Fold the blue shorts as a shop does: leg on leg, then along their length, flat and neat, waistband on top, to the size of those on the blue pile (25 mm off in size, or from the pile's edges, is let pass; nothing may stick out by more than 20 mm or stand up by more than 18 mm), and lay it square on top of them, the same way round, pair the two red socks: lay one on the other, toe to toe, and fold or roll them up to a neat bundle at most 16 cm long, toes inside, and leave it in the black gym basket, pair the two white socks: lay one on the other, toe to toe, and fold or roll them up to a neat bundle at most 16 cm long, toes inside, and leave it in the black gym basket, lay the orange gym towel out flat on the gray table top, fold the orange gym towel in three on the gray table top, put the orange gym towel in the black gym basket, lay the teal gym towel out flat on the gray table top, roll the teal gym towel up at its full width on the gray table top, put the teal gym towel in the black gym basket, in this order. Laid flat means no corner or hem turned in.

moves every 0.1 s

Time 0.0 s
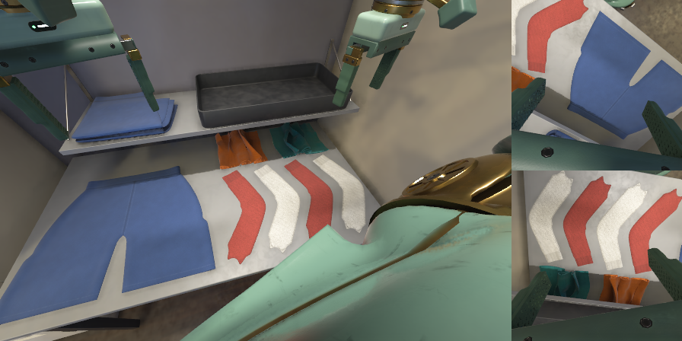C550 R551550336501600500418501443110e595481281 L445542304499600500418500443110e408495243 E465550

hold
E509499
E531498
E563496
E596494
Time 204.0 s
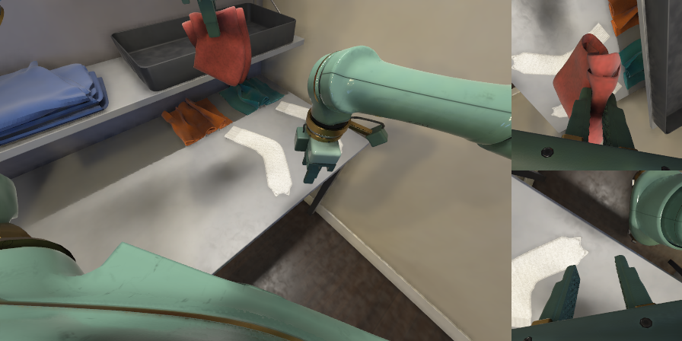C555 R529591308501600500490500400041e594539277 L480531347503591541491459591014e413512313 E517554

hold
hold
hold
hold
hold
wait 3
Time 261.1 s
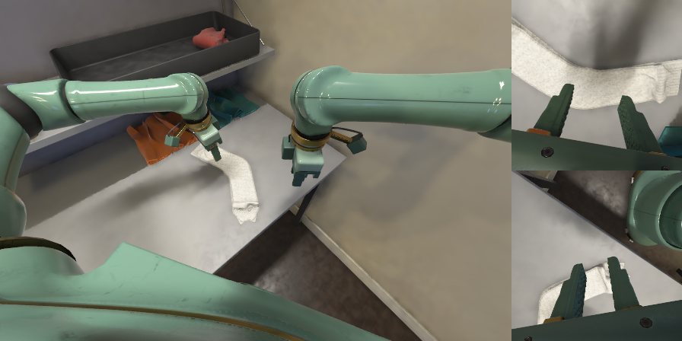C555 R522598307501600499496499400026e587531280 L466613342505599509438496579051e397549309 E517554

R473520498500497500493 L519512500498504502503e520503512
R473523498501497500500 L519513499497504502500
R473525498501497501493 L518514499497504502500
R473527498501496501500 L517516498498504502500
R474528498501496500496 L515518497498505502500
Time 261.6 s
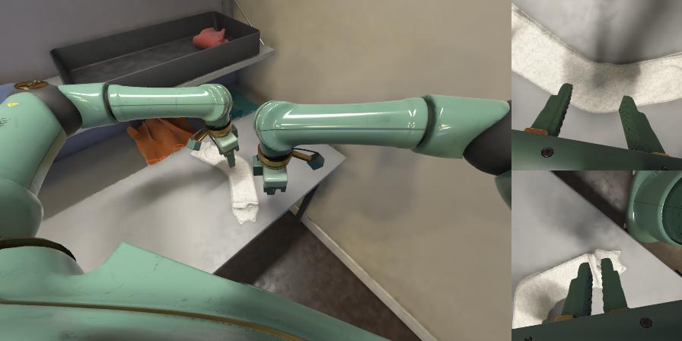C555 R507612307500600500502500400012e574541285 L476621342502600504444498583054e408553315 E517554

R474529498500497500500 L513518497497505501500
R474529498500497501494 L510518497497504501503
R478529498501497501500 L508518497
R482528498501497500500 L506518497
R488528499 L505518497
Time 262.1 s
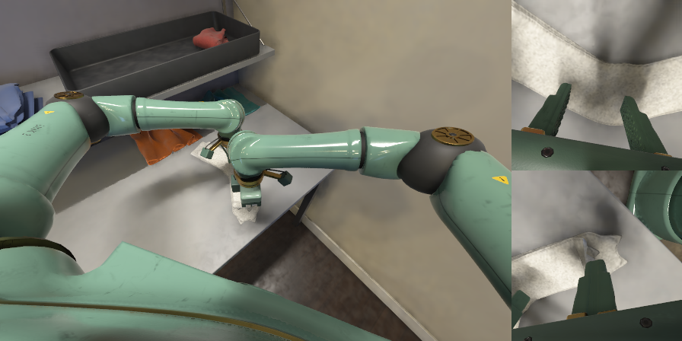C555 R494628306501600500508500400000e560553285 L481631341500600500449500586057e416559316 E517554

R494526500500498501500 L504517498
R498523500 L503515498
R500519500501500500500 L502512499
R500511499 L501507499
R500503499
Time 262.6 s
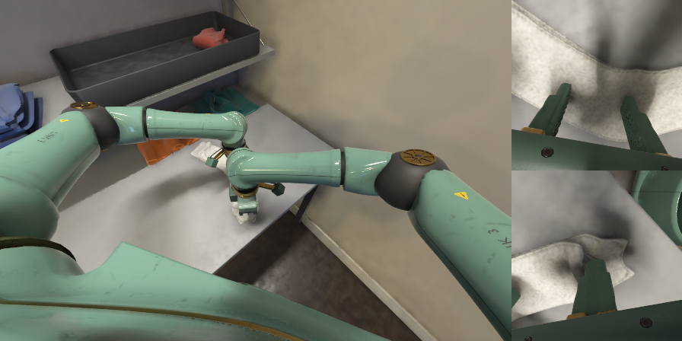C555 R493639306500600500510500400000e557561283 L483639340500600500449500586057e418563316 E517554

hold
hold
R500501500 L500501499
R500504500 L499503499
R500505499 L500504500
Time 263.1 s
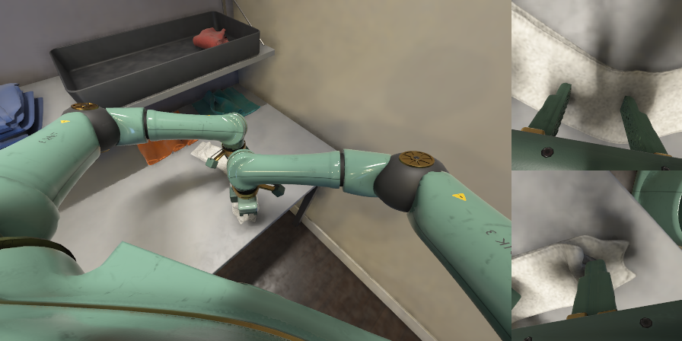C555 R493640306500600500510500400000e557562283 L482640340500600500449500586057e418563315 E517554

R500505499 L500504500
R500504500 L500504499500500500497
R500503500
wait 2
R500501499 L500500500
hold
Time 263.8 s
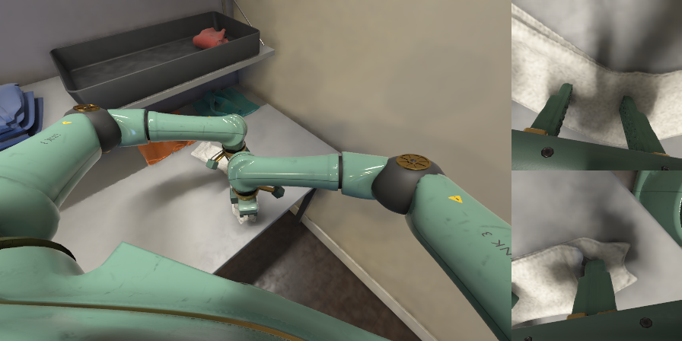C555 R493642306500600500510500400000e557563283 L482641340500600500449500586054e418564315 E517554

R500500500
R500500500
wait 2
R500500498
R501500496
R502500494
R502500493
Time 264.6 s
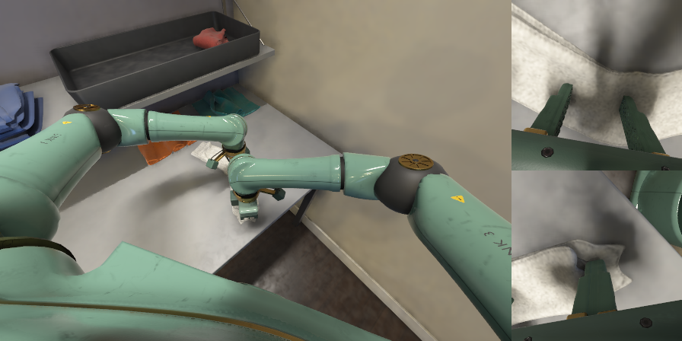C555 R493642304500600500510500400000e558563283 L482641340500600500449500586054e418564315 E517554

R502500493
R502500494
R502501493
R502501493
R502500493
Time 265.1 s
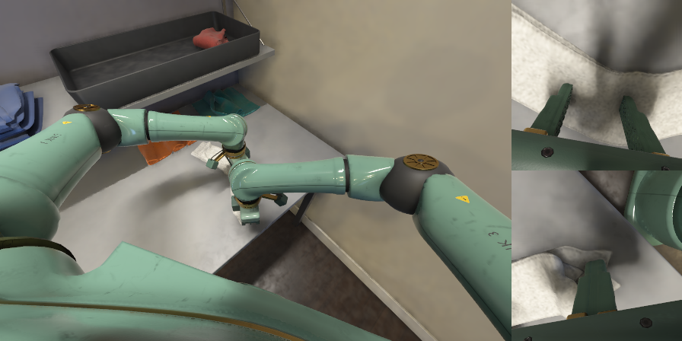C555 R494642300500600500510500400000e560563283 L482641340500600500449500586054e418564315 E517554

R502500494
R502501493
R502501493
R501500495
hold
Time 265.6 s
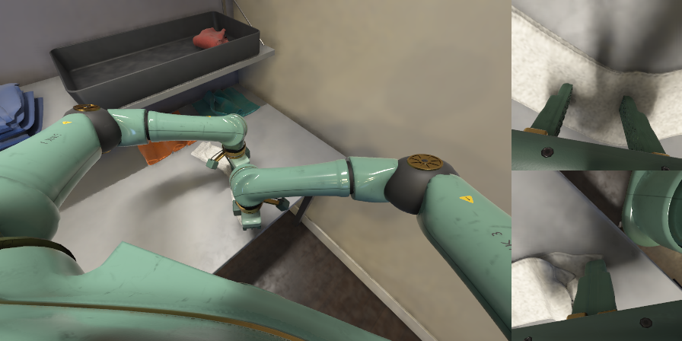C555 R495643297500600500510500400000e561563283 L482641340500600500449500586054e418564315 E517554

hold
R500489499
R500478499500500500510
R501473500500501500507
R503471501500501500506 L500501499500500500503
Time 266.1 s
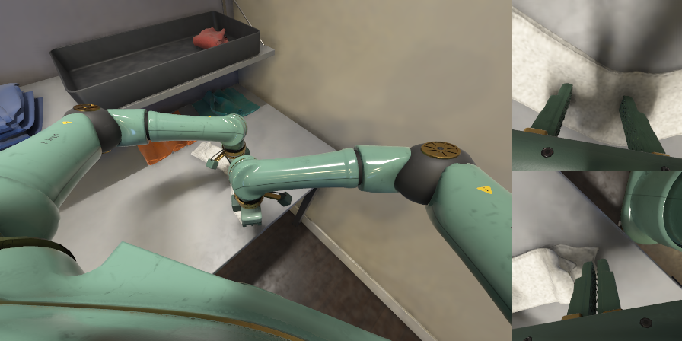C555 R496633297500600500509500400006e563558284 L482641340500600500449500586054e418564315 E517554

R511469503500502500500
R519468504499504500508
R527467507499505500500 L500500500500500500497
R533467509500504500509
R537467510500504500500
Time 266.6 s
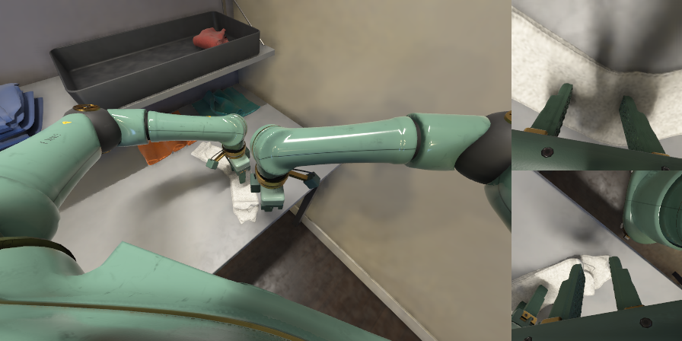C555 R509615301500600501502501400029e575544284 L482641340500600500449500586054e418564315 E517554

R537468510499504499505
R533468509499504499500
R528469509500504500504
R524471508500503500500 L500500499500500500503
R522475507499502499500
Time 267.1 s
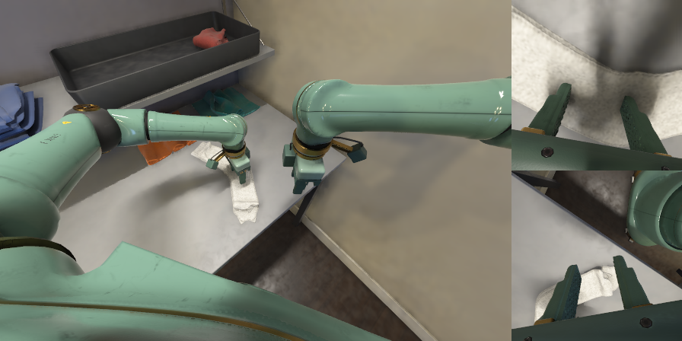C555 R525599306500600500495500400038e590532279 L482641340500600500449500586057e418564315 E517554

R519478506499502499500
R515482505500502500500 L500501500500500500497
R509490503
R503497501500501500503
hold
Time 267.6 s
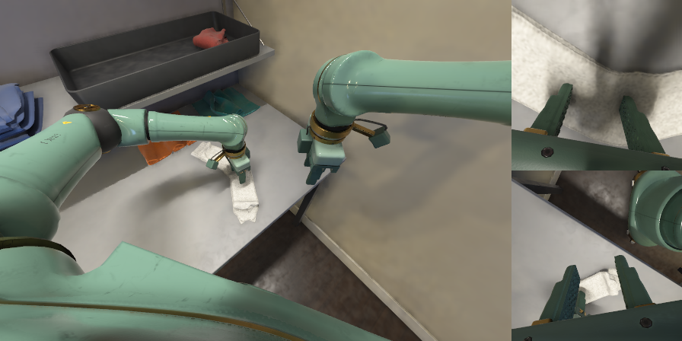C555 R531593308500600500492500400041e595527276 L482641340500600500449500586054e418564315 E517554

hold
hold
L500500500500500500503
hold
hold
L500501499500500500497
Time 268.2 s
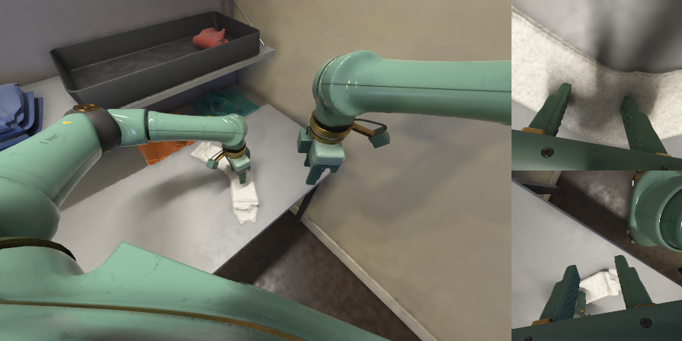C555 R531593308500600500492500400041e595527276 L482641340500600500449500586057e418564315 E517554

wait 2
L500501500
L500502500
L500502499500500500496
hold
L499502500500500500495
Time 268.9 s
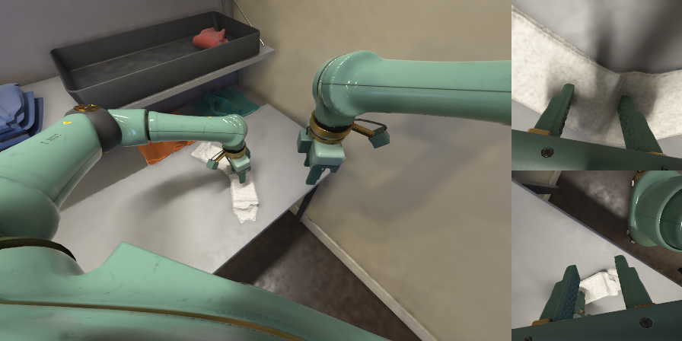C555 R531593308500600500492500400041e595527276 L483641340500600500449500586051e418564315 E517554

hold
L500502499500500500495
hold
L500503499500500500494
hold
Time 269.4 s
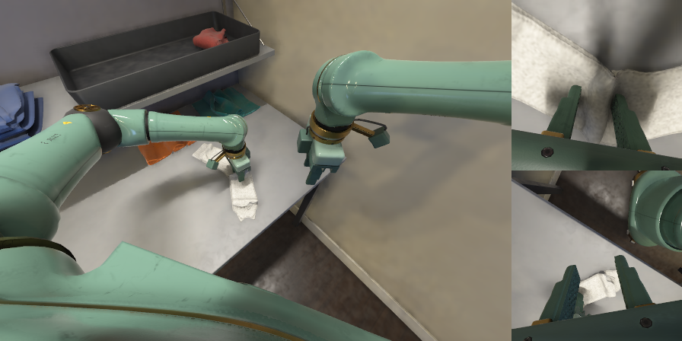C555 R531593308500600500492500400041e595527276 L483641341500600501449499586036e418564315 E517554

L499502499500500500496
hold
L499502500500500500494
hold
L500502500499500500495
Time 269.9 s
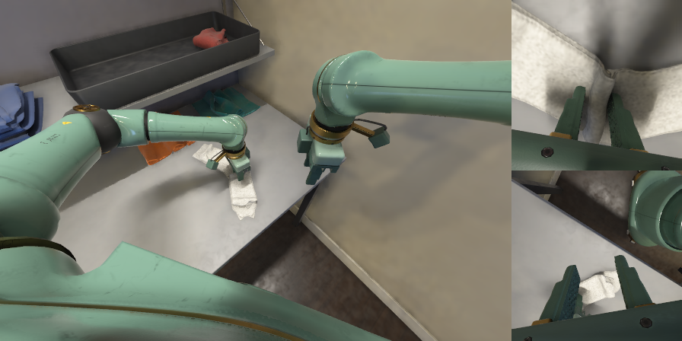C555 R531593308500600500492500400041e595527276 L482641341500600501449499586027e418564315 E517554

hold
L500502499500500500495
hold
L499503499500500500495
hold
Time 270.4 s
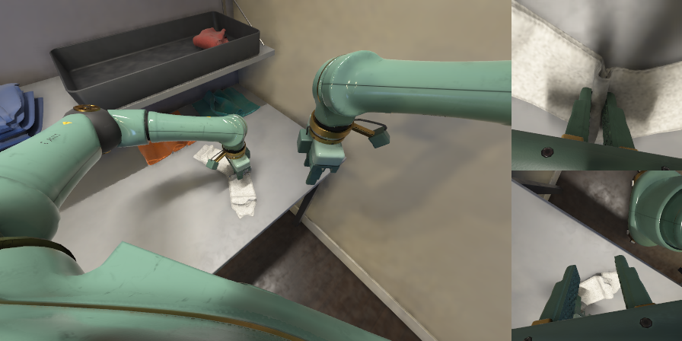C555 R531593308500600500492500400041e594527276 L483641340500600500449500586014e418564315 E517554

L499502500500500501495
hold
L500502500500500500497
hold
hold
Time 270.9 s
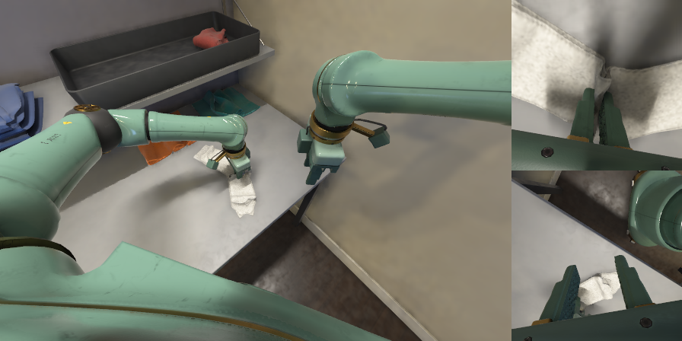C555 R531593308500600500492500400041e595527276 L483641341500600501449499586008e418564315 E517554

hold
hold
L499503499
hold
L499502499
hold
hold
hold
hold
hold
hold
L500503500
hold
L499502499
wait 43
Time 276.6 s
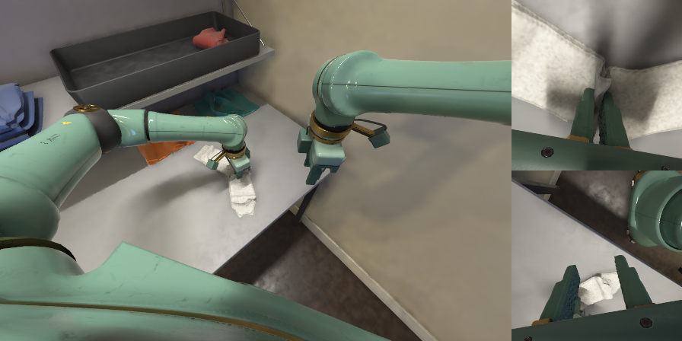C555 R531593308500600500492500400041e594527276 L482641340500600501449500586008e418564315 E517554

L500497500
L499490500
L500484500
L500480499
L500477500
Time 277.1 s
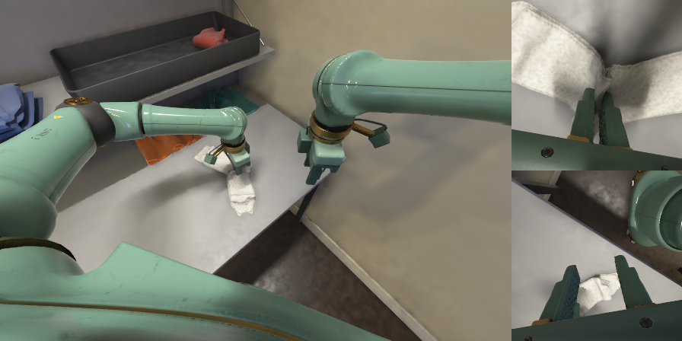C555 R531593308500600500492500400041e595527276 L482634340500600501449499586007e417561316 E517554

L499477500499500500500
L500475500
L499473500
L499471501
L499470502
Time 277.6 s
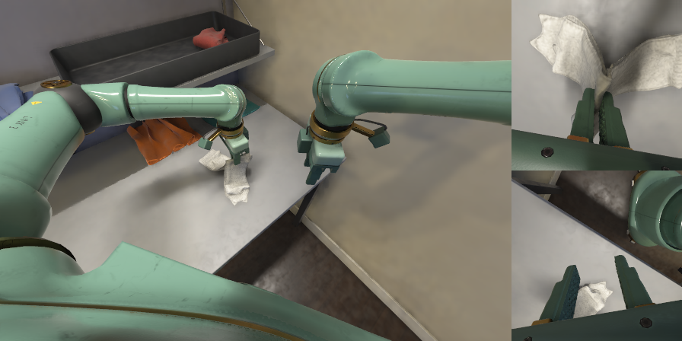C555 R531593308500600500492500400041e595527276 L482619341500600500449500586007e414553317 E517554

L499469502
L498469502
L497469502
L497470503
L496471504501500501500
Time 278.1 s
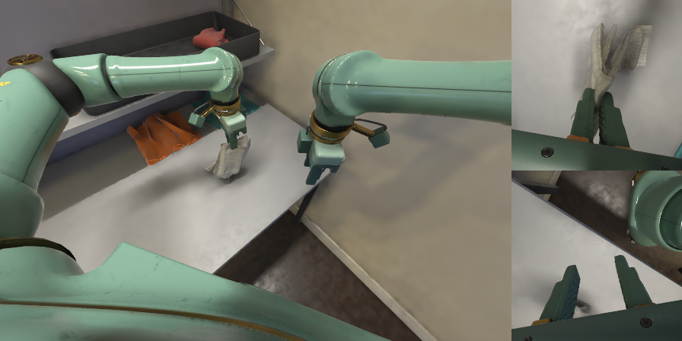C555 R531593308500600500492500400041e595527276 L481602342500600500449500586007e413544318 E517554

L495473505503500503500
L493474507504500503500
L491476509505500503500
L490478510505500503500
L489480510504500503500
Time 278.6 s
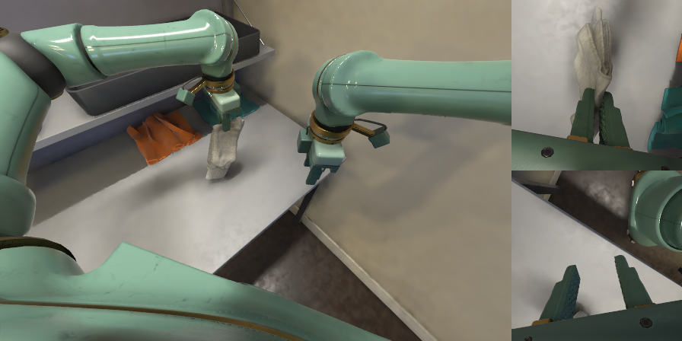C555 R531593308500600500492500400041e595527276 L476589347495600509449490586007e411535317 E517554

L489482510504500503500
L490483510504500503500
L491486509503500502500
L492488508503500502500
L495493504
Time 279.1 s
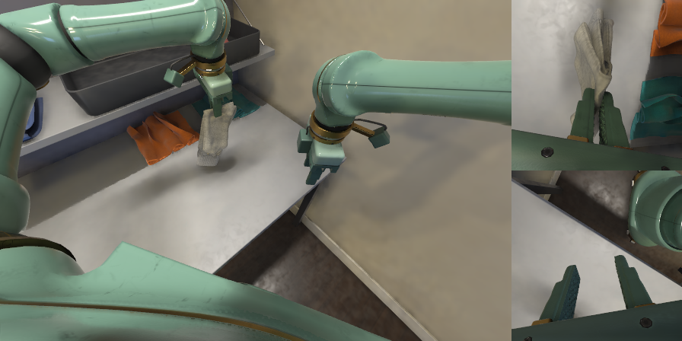C555 R531593308500600500492500400041e595527276 L471581352491599515450483585007e409531316 E517554

L498497501
hold
hold
hold
hold
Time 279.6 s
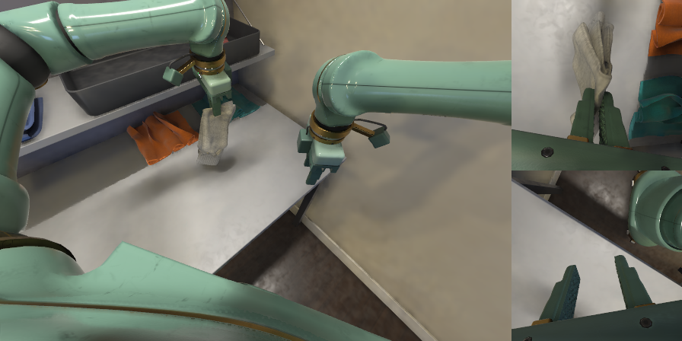C555 R531593308500600500492500400041e595527276 L471581352491598515450483585007e409530316 E517554

hold
hold
hold
hold
hold
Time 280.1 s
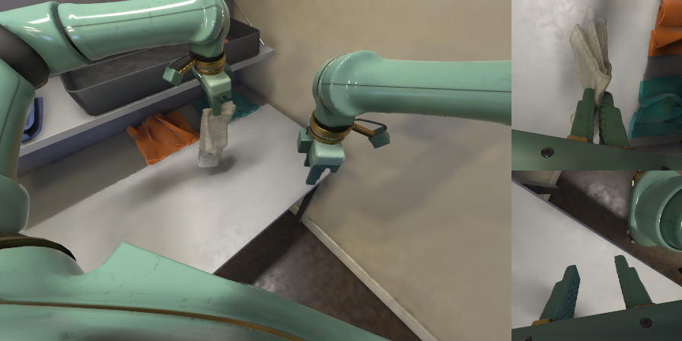C555 R531593308500600500492500400041e595527276 L471581352491598515450483585007e409530316 E517554

hold
hold
hold
hold
hold
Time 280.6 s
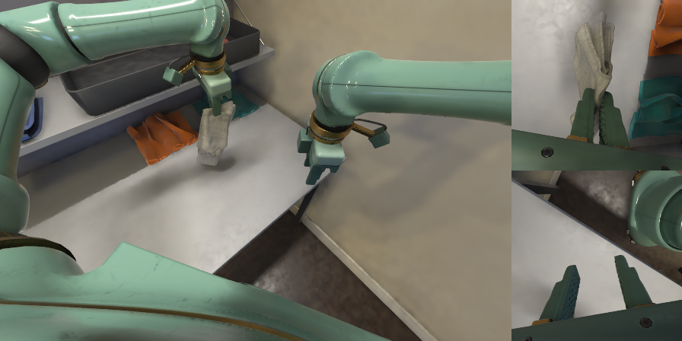C555 R531593308500600500492500400041e595527276 L471581352491598515450483585007e409530316 E517554

hold
hold
hold
hold
hold
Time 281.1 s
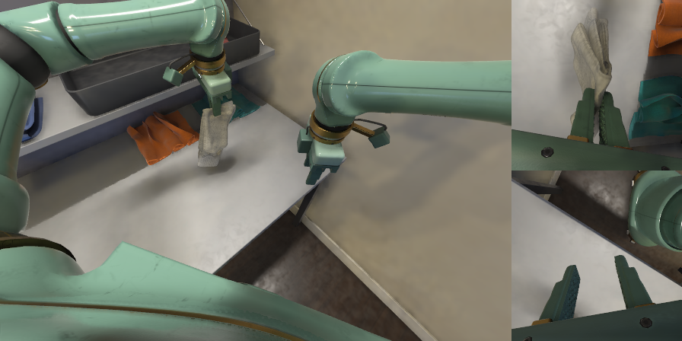C555 R531593308500600500492500400041e595527276 L471581352491598515450483585007e409530316 E517554

hold
hold
hold
hold
hold
L493501503
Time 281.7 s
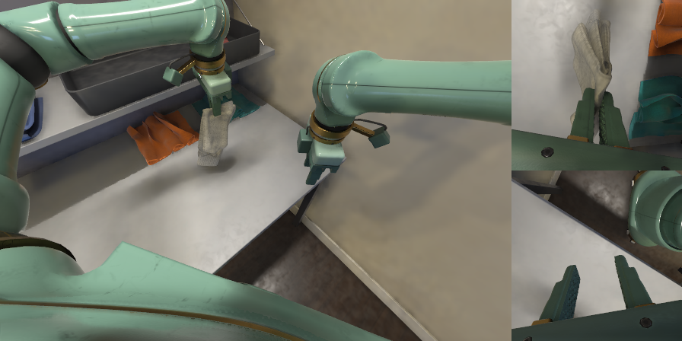C555 R531593308500600500492500400041e594527276 L471581352491598515450483585007e409530316 E517554

L487503507501501501500
L485504509502500501500
L485505508502500501500
L486506508502500501500
L487507507503500501500
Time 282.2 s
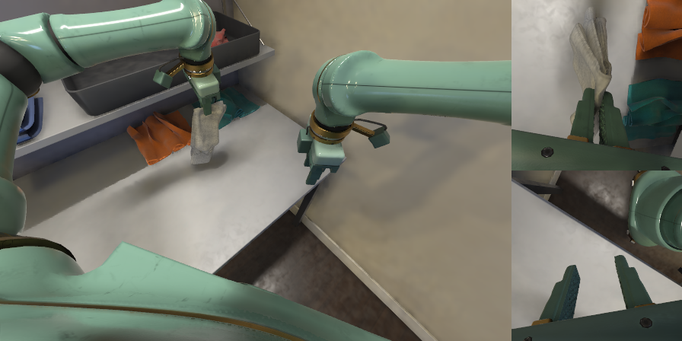C555 R531593308500600500492500400041e595527276 L463584357489598518450479584007e405533314 E517554

L489507506503500501500
L491508505503500501500
L493509504503500502500
L496510502503500502500
L500513497504500502500
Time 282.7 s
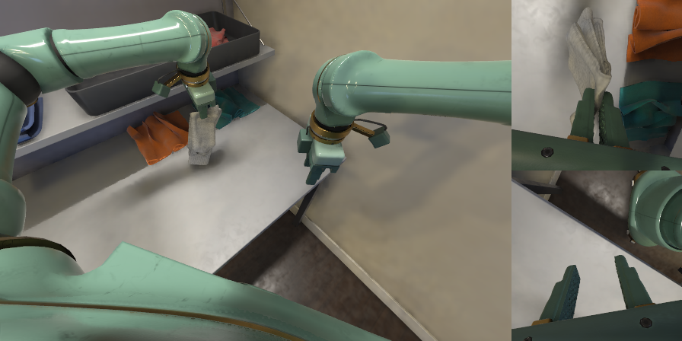C555 R531593308500600500492500400041e595527276 L459589360486596523451473583007e402536313 E517554

L503515493505500503500
L506516489505500503500
L508517487504501503500
L508516487505501503500
L507516487505500503500
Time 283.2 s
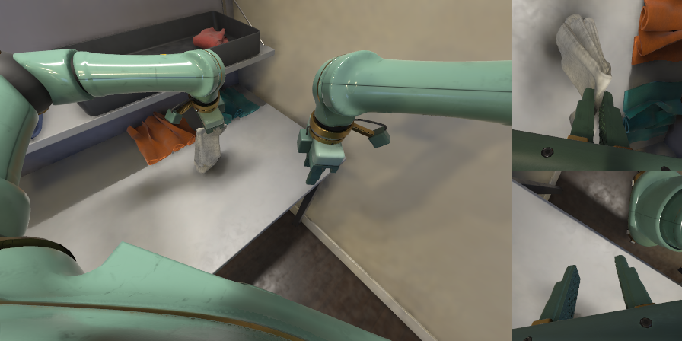C555 R531593308500600500492500400041e595527276 L462599354481593532454463580007e404540314 E517554

L507516487505500503500
L508516486505500503500
L508516486505500503500
L508516486505500503500
L508516486505500503500
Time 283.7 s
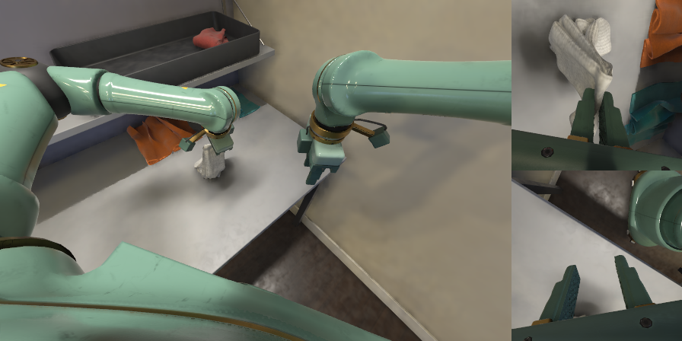C555 R531593308500600500492500400041e595527276 L467608346476588541456453576007e409544316 E517554

L508516486506500503500
L508516485506500503500
L508516485505500504500
L508515486505500504500
L508515486506500503500
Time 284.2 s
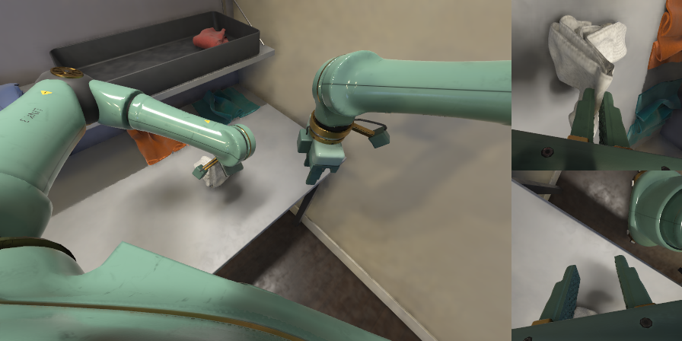C555 R531593308500600500492500400041e594527276 L471617339470581550459442570007e418549319 E517554

L507515486505500503500
L507514486505500503500
L508514486505500503500
L508514486505500503500
L507513487504500503500
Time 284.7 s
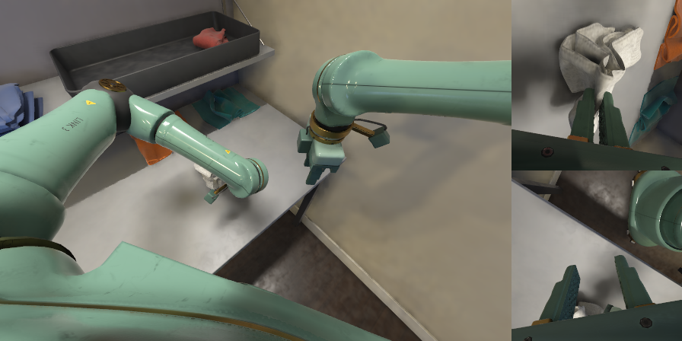C555 R531593308500600500492500400041e594527276 L476625331466574558463433564007e430555321 E517554

L507512488504500503500
L507512488504500503500
L506512488504500502500
L506510488504500502500
L507509488504500502500
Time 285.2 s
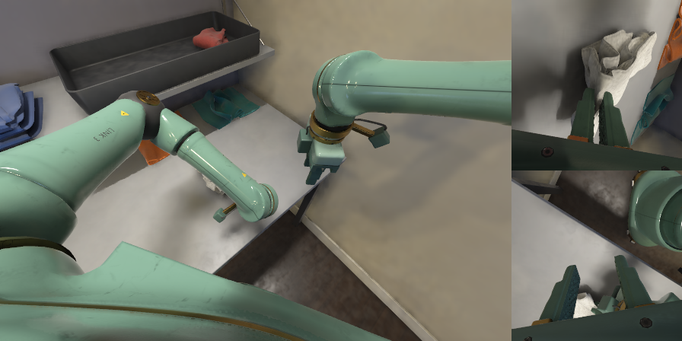C555 R531593308500600500492500400041e595527276 L479632325463568563466426559007e443559320 E517554

L507508489
L506508489501500501500
L505507490502500501500
L505506490
L505505490501500501500
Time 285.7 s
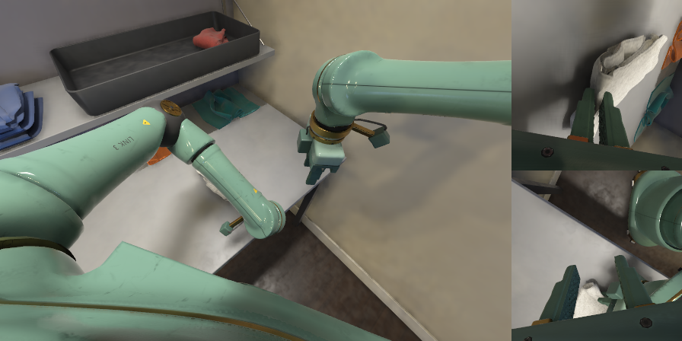C555 R531593308500600500492500400041e594527276 L483636319461565565467424556007e452563318 E517554

L505504492
L503502495
hold
hold
hold
L499498501500500500509
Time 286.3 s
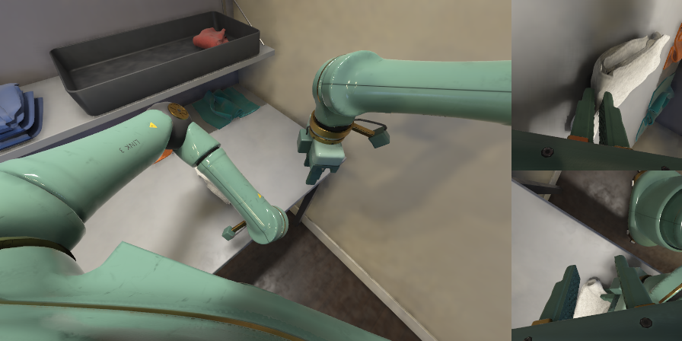C555 R531593308500600500492500400041e595527276 L484637318461565566468424556007e455564317 E517554

L498496502500500500519
L498495503
L498496503
hold
L500499499
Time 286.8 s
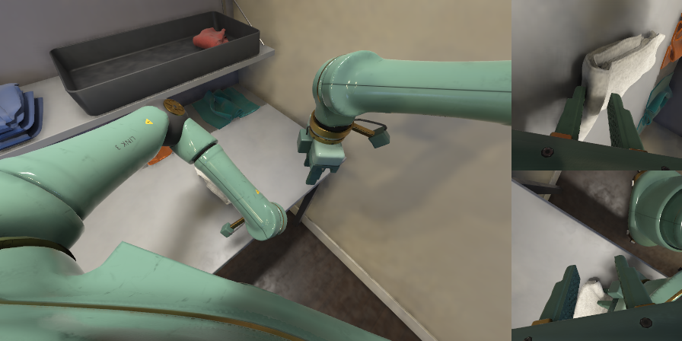C555 R531593308500600500492500400041e595527276 L483635319461565566468424556026e453562318 E517554

L502496496
L504493494
L505491492
L505490490e512493500
L506490489e514492499
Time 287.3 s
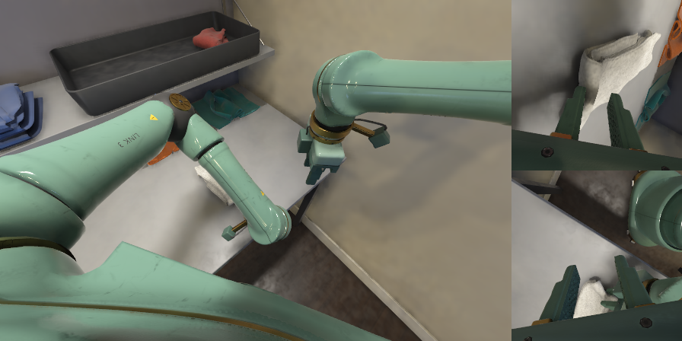C555 R531592307500600500492500400041e594527276 L485632316461565566468424556026e458559318 E517554

L506490490e515490498
L506490490e515490498
L505491491e514491498
L503494494e509494498
Le503498499
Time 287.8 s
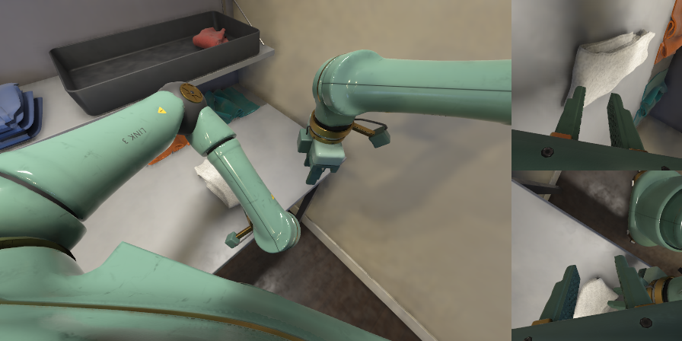C555 R531592307500600500492500400041e594527276 L488627311461565566468424556026e465554317 E517554

hold
hold
L496493501498500498505
L493487501495500496513
L491483502492500495500
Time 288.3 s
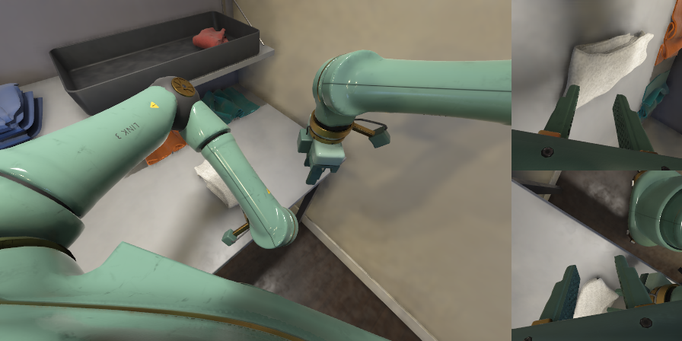C555 R531592308500600500492500400041e594527276 L486624311463568563465427559039e460552319 E517554

L489482503491500495510e459494509
L488483504489499494500
L487485505488499493505
L486487506488500493500
L485490508488500493504
